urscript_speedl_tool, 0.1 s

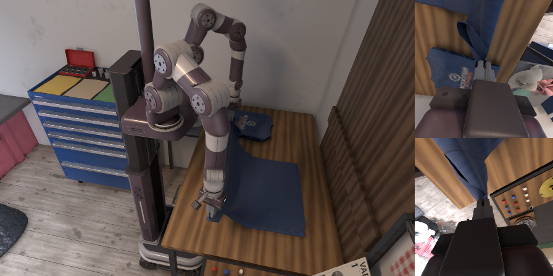R 44 868 602, 0 100 0, 86 0 -51, 4. L 164 869 1243, 0 100 0, -98 0 19, 5. Base. Camera 1865, 2 64 77, 100 -3 0

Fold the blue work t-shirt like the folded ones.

speedl(in_tool([0.000, 0.000, 0.000, 0.00, 0.00, 0.00]), a=5) # right
rq_move(255) # right
speedl(in_tool([-0.003, 0.003, 0.002, 0.00, 0.00, 0.00]), a=5) # left
rq_move(237) # left
set_base([0.000, 0.000, 0.00])
